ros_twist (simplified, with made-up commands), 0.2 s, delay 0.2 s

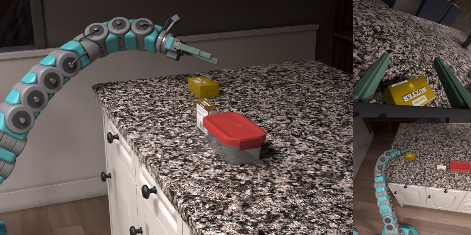R 805 -42 1009, 72 -65 -26, -54 -75 39, 80. Camera 167 -1603 1409, 30 90 -33, 95 -33 -3

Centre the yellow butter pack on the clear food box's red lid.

twist: {linear: {x: -0.015, y: -0.002, z: -0.098}, angular: {x: -0.01, y: 0.00, z: -0.23}}
gripper: {position: 0.080}
